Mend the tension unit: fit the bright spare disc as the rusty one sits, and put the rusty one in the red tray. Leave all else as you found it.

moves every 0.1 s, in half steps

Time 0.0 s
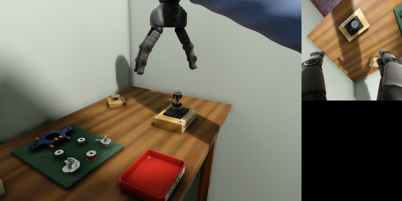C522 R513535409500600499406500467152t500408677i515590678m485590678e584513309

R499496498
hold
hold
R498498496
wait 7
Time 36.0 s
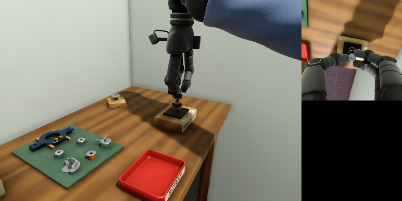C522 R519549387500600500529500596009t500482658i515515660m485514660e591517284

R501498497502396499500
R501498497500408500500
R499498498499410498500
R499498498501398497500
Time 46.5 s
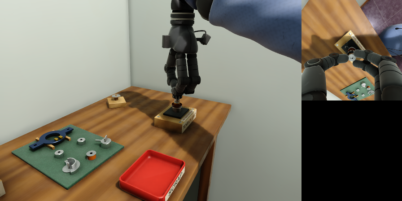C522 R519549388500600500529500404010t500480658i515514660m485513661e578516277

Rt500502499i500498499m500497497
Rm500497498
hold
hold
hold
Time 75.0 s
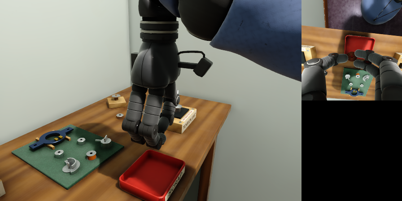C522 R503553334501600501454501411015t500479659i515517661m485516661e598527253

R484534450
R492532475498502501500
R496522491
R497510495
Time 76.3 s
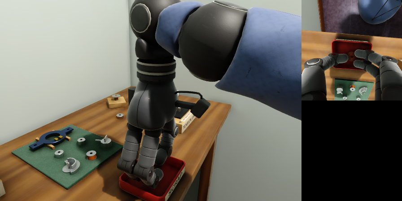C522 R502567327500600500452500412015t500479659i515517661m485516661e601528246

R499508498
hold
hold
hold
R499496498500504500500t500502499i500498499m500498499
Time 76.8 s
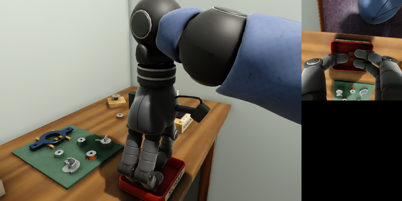C522 R502569327500600500452500412015t500479659i515517661m485516661e602528246

R499498498500508500500t500501500i500499500m500499500
Rt500498500i500502500m500502500
R499498498500500500500t500497500i500503500m500503500
Rt500495500i500505500m500505500
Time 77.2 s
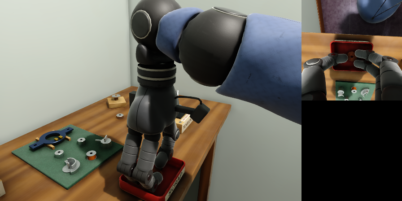C522 R502569327500600500449500414018t500477659i515518661m485517661e602528246

R498494496500498500500t500492500i500509500m500509500
R499484498500496500500t500489499i500514499m500514499
R499470498500494500500t500492499i500511499
R496452502e494498516
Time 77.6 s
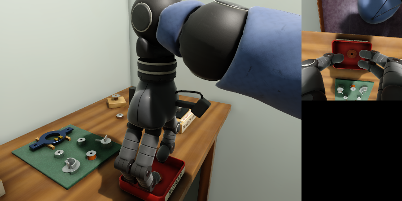C522 R502566327500600500451500413041t500467659i515530660m485530660e601528246

R494442510t500499500m500503500e488496526
R487450533e472492534
R478464555500498500500e456488542
R471476581e445482556
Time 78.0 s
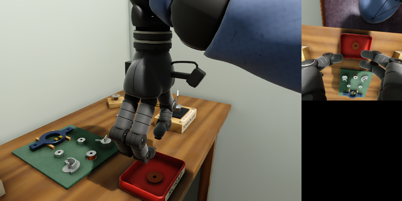C522 R500556334500600500452500412044t500466659i515533660m485532660e596527253

R464482595502496499500e438476564
R463486602502496499500e443472575
R463492602502496499500e451468582
R463494602e450464580
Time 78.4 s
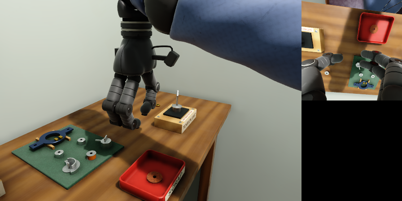C522 R492554356500600499455500411044t500466659i515533660m485532660e583521268

R463496602503496501500e447460575
R463494602
R462494601503496501500
R463496602
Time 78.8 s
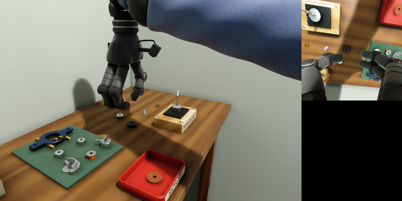C522 R484553378500600499457499410044t500466659i515533660m485532660e571511284

R463496602503496501500
R462496605
R461494603503496501500
R461494603503496501500
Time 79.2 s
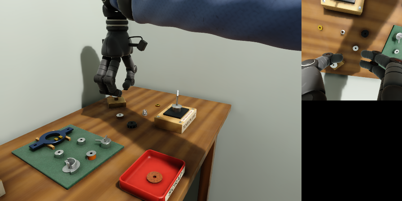C522 R476553401501600499459499409044t500466659i515533660m485532660e560497301

R466496599
R470502584504498503500
R476512561504498503500
R485520534
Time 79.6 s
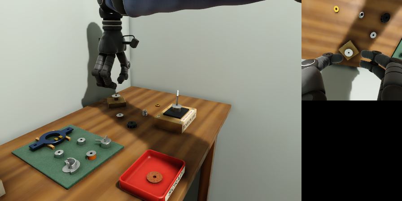C522 R470555419500600499461499408044t500466659i515533660m485532660e551480316

R495522513
R501518502
hold
hold
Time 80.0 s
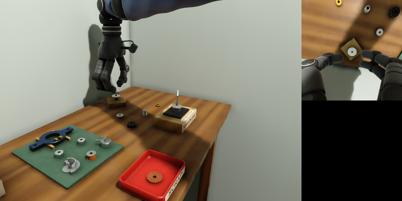C522 R469558421500600500461500408044t500466659i515533660m485532660e550477318

hold
R500504496t500502500i500496500m500496500
R502512495t500503500i500495500m500495500
R504522494t500507500i500495500m500495500
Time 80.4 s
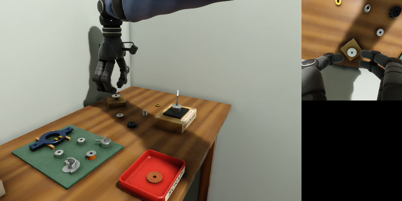C522 R470560421500600500461500408040t500467659i515530660m485530660e550478318

R505526496i500495500m500495500
R503524496i500495500m500495500
R501516497t500502500i500495500m500495500
Rt500502500i500495500m500495500
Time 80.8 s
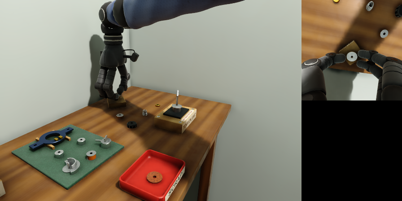C522 R470565421500600500461500408028t500473659i515524660m485524660e550477319

Rt500503500i500495500m500495500
Rt500504500i500495500m500495500
Rt500504500i500495500m500495500
Rt500504500i500495500m500495500
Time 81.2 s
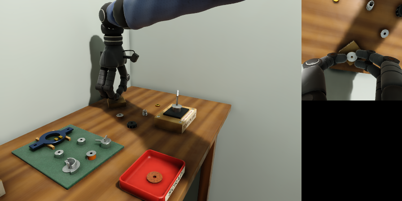C522 R470565421500600500461500408019t500477659i515518660m485518660e550477318

Rt500501500i500499500m500495500
Rm500500501
Rt500502498i500499499m500499499
Rt500503498i500498499m500498498
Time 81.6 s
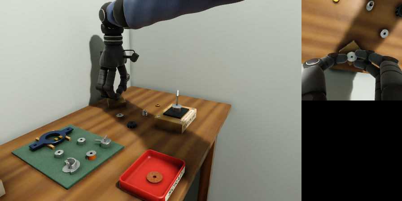C522 R470565421500600500461500408016t500478659i515517660m485516660e550477318

R500490496t500502499m500499499
R500476496t500503499i500497499m500497499
R503458496t500502499m500498499
R505446493500498500500
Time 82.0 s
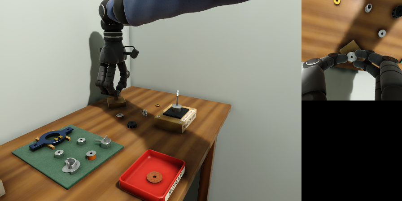C522 R470561421500600500461500408015t500478658i515517660m485516660e551479317

R521448483
R541456471499496498500m500498499
R565466455499496498500t500503499m500497499
R580470445500496500500
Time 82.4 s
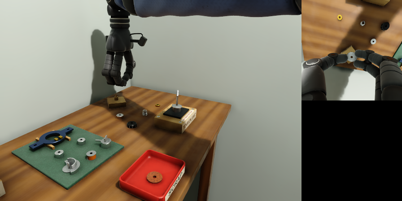C522 R478551415500600500463500407015t500478658i515516660m485516660e558490310

R589474441499494498500
R588474439499494498500
R587474440499494498500e552556448
R588476439498494496500e553550450
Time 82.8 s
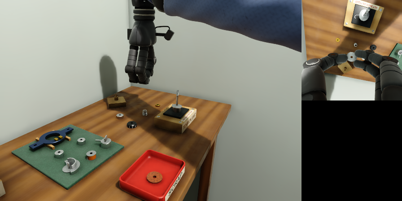C522 R495547404499600501466501406015t500478659i515516660m485516660e571505296

R587474440496494497500e547542450
R586476443496496497500
R571484450499496498500
R554498460499496498500
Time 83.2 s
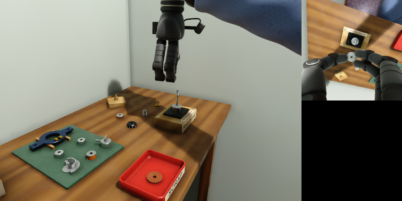C522 R513542392499600501470501405015t500478659i515516660m485516660e581515284

R534512474
R516520488
R505516496t500502500i500498500m500498499
R501508497
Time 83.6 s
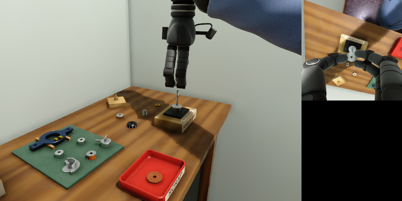C522 R519545388500600500471500404015t500478659i515516660m485516660e584517280

Rt500502499
R498498496
hold
hold
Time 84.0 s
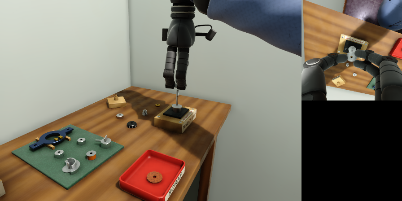C522 R519545388500600500471500404015t500478659i515516660m485516660e584517280

R498502496
R497506495
R498508496
R499506498
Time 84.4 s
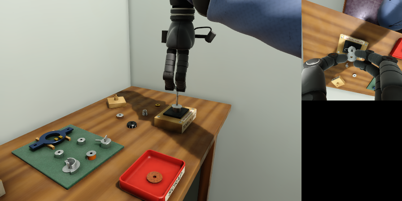C522 R519547388500600500471500404015t500478659i515516660m485516660e584517280

R499504498
R498504496
hold
hold
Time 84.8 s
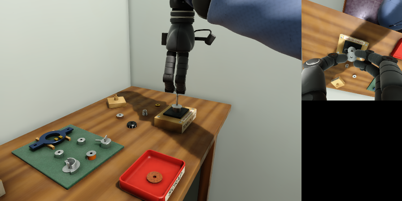C522 R519548388500600500471500404015t500478659i515516660m485516660e584517279

hold
R499508498
R499518498
R499526498
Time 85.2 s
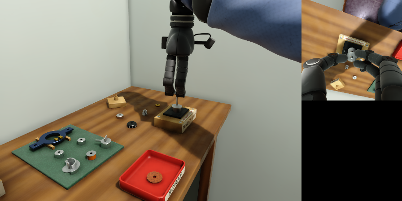C522 R519550388500600500471500404015t500478659i515516660m485516660e585518279

R499526498
R499526498
R499526498
R499522498
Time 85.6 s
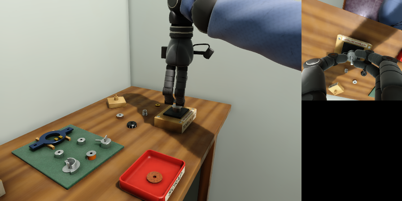C522 R519557388500600500471500404015t500478659i515516660m485516660e586518278

R499514498
R499506498
hold
hold
R499498498500502500500t500501499i500499499m500499499
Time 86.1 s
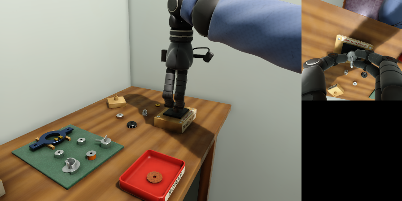C522 R519559388500600500471500404015t500478659i515516660m485516660e586518278

R499498498500506500500t500501500i500499500m500499500
Rt500498500i500502500m500502500
Rt500497500i500503500m500503500
R498498496500498500500t500495500i500505500m500505500
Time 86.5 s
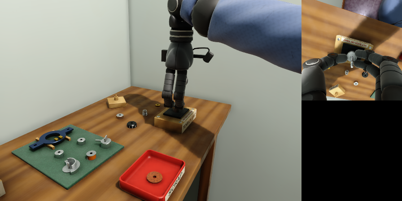C522 R519559388500600500469500405018t500477659i515518660m485517660e586518278

R498494496t500495500i500507500m500507500
R498484496500496500500t500498500m500506500
R499470498500496500500
R499452498t500501500
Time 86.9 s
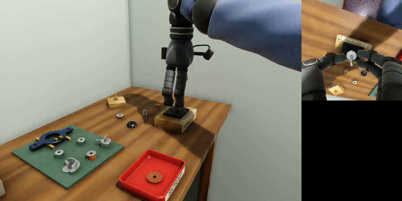C522 R519556388500600500471500404028t500473659i515524660m485524660e585518278

R497438499
R495438503
R491446513
R484468535499502498500
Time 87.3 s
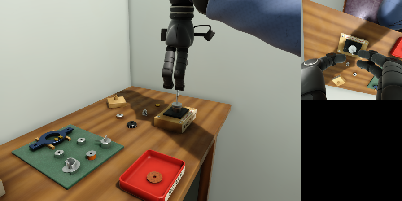C522 R518544389499600500471500404028t500474659i515524660m485524660e582516281

R473490555499506498500
R466518572500508500500
R461538579503508501500
R462554577503508501500
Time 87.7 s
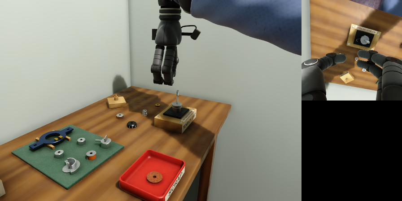C522 R513546401500600499467499406028t500474659i515524660m485524660e577509294

R465564570503508501500
R471570559503506501500
R477568544503504501500
R487550524
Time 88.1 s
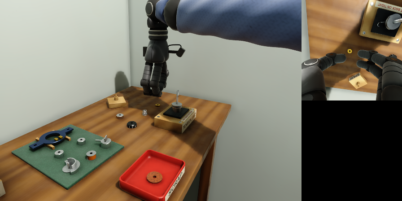C522 R506562417501600499462499407028t500474659i515524660m485524660e573501306

R495534507
R498516501
hold
R499498498
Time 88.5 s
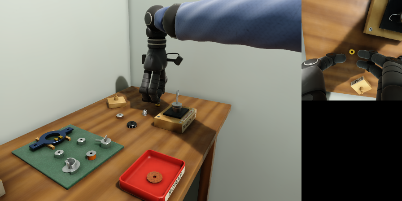C522 R505567418501600500462500407028t500474659i515524660m485524660e573500307

hold
hold
hold
R499506498t500506500i500495500m500495500
R496516497
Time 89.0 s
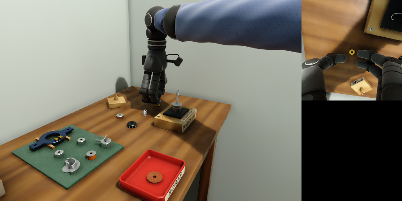C522 R505568419500600500462500407026t500475659i515524660m485524660e573500306

R496520497i500495500m500495500
R499518498t500503500i500495500m500495500
R499510498t500502500i500495500m500495500
Rt500503500i500495500m500495500
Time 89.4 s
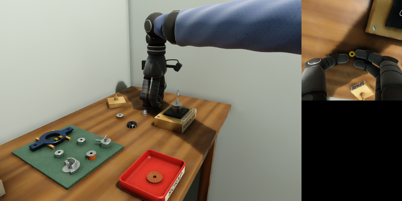C522 R505572419500600500462500407013t500481659i515516660m485516660e573500307

Rt500504500i500495500m500495500
R501498497t500504500i500495500m500495500
Rt500504500i500495500m500495500
Rt500499499i500499499m500495500
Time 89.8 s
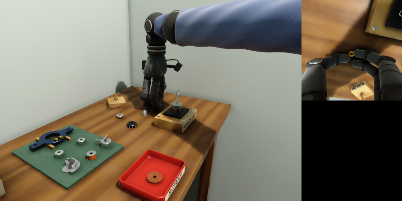C522 R505572419500600500462500407007t500483660i515514662m485510660e573500307

Rt500501498i500497498m500500499
Rt500503498i500496498m500500499
R499490498t500504498i500496498m500500499
R498478496
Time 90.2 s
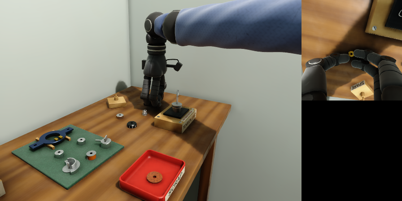C522 R505571419500600500462500407006t500483659i515514661m485510659e573500307

R501460493t500504498
R505442487
R510430471500498500500
R518424451500496500500
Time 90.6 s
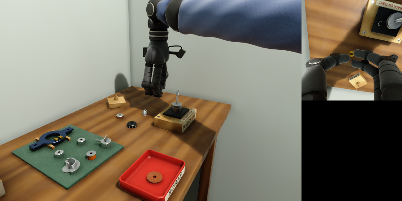C522 R506559414500600501463501407006t500483659i515514661m485509659e574502303

R526424434499494498500
R528424429499492498500e518532455
R529432426497492499500e518530455
R530444421497492499500
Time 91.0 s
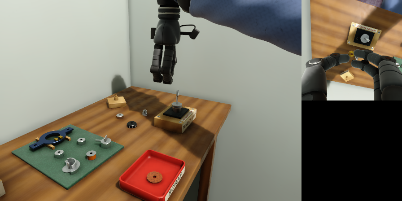C522 R512546402499600501467501405006t500483659i515514661m485509659e578510292

R529464426497494499500
R524486439499494498500
R516506459
R507518479496498497500
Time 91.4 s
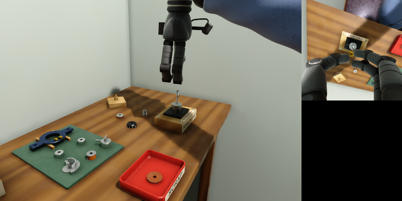C522 R517542389499600501471501404006t500483659i515514661m485509659e582516282

R503518492
R499508498
R498502496
hold
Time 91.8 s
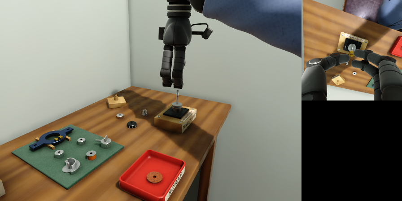C522 R517545388500600500472500404006t500483659i515514661m485509659e582516281

hold
hold
hold
R499502498
R498508496
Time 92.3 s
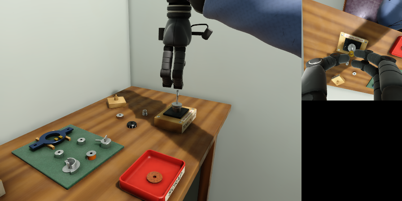C522 R517545388500600500472500404006t500483659i515514661m485509659e582516281

R498510496
R498506496
R499504498
R499504498
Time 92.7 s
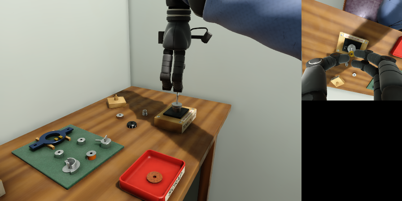C522 R517547388500600500472500404006t500483659i515514661m485509659e583517281

hold
hold
hold
R498506496
R498516496
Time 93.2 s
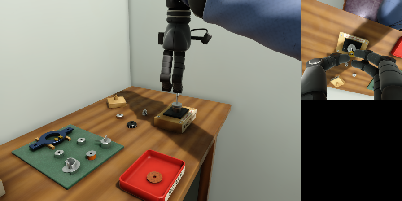C522 R517548388500600500472500404006t500483659i515514661m485509659e583517280

R499524498
R499526498
R498526496
R500522496
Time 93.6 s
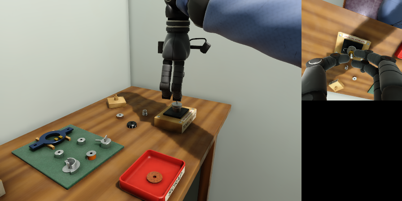C522 R517554388500600500472500404006t500483659i515514661m485509659e584517280

R501518497
R499512498
R499506498
Rt500503499i500494497
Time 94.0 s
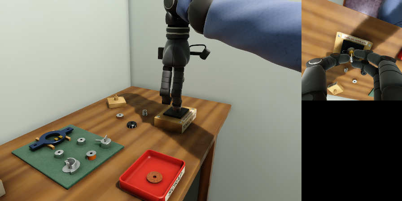C522 R517558388500600500472500404006t500483659i515514661m485509659e584518279

R498498496
hold
Rt500503499i500496498
R499496498500504500500t500501499i500499499
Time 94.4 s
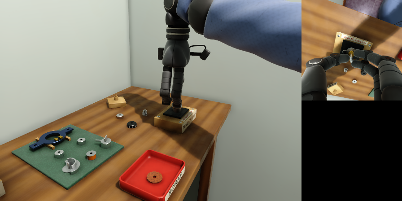C522 R517558388500600500472500404006t500483660i515514661m485509659e584518279

R499496498500506500500t500499500i500501500m500501500
Rt500498500i500503500m500503500
R499496498502498499500t500496500i500504500m500504500
R499484498t500490500i500510500m500513501
